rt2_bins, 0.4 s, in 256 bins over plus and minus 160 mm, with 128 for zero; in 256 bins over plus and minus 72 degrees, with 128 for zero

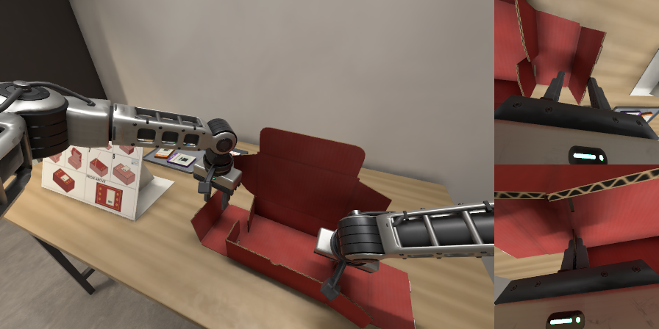R 448 -111 32, 42 -7 -90, 15 99 0, 2. L 498 212 85, 2 14 -99, 19 97 14, 45. Base. Camera 121 23 509, 78 21 -59, 26 -97 0

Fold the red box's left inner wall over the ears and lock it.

0 128 128 128 128 128 128 255 122 95 123 138 126 128 154 128 128 128
